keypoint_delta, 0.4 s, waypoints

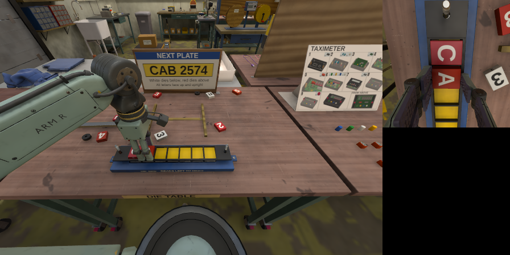R -145 355 257, 0 100 0, 0 0 100, 45. Base. Head 0 45. Camera 420, 0 71 71, 100 0 0

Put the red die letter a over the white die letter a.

R500500500500500489500500511 B500500500
